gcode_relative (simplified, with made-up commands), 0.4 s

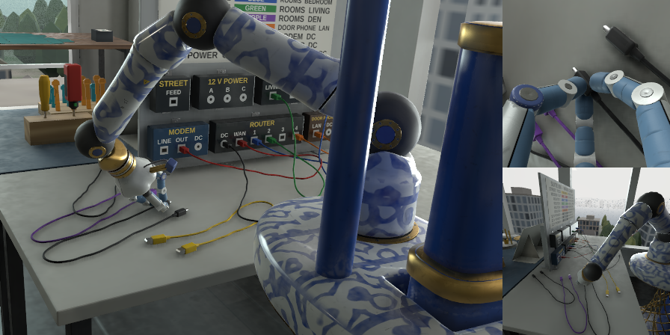R 498 237 822, 35 -62 -70, -37 60 -71, 8, tips 0 -8 146, 12 5 147, -12 5 146. Base. Camera -651 584 1315, 85 -42 -32, -42 -90 7

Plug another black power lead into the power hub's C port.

G91 G1 X1.5 Y-15.1 Z45.6 A0.0 B0.0 C0.0 S0.0
M100 (thumb) 0.0 1.6 -1.1
M100 (index) -3.6 -1.9 -2.7
M100 (middle) 3.6 -1.5 -2.7
